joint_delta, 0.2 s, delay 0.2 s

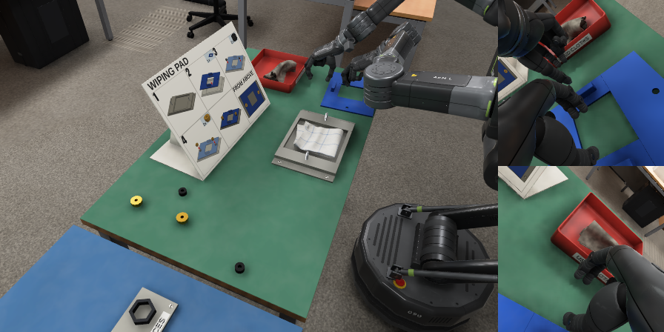R joints 109 34 -122 99 57 -49 79, 579 -147 50, 0 1 -100, 100 7 0, 47, tips 15 16 125, 24 78 125, 6 79 126, -10 40 66, -22 39 59. L joints 82 -9 -90 89 40 -98 98, 442 -158 49, 0 0 -100, -100 -7 0, 48, tips 15 -15 124, 24 -78 125, 6 -78 125, -10 -41 66, -22 -39 60. Torso joints 224. Base. Camera 351 992 720, 29 -65 -71, -91 -41 0

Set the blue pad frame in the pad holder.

R504522500542478485521501t500500500i500499500m500500500r500500500l501500499 L495490499519497478518501t500501500i500500500m500500500r500500500l500500500 B500500500
